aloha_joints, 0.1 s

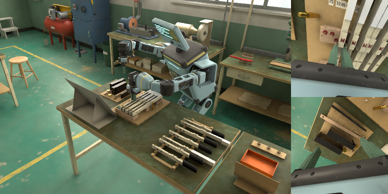R joints 126 54 -84 104 -81 102 -108, 490 -288 223, 0 0 -100, 35 94 0, 110. L joints 111 10 -89 80 85 -89 94, 527 3 81, 0 0 -100, -40 91 0, 12. Torso joints 411. Base. Camera 1156 1461 1032, -39 -77 -50, -90 44 1
[1.941, 0.180, -1.551, 1.405, 1.485, -1.560, 1.640, 0.11, 2.194, 0.944, -1.465, 1.815, -1.414, 1.774, -1.890, 1.00, 0.411, 0.000, 0.000, 0.000]

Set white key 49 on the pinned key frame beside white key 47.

[1.941, 0.180, -1.551, 1.404, 1.484, -1.560, 1.640, 0.25, 2.194, 0.944, -1.465, 1.815, -1.414, 1.774, -1.890, 1.00, 0.411, 0.000, 0.000, 0.000]
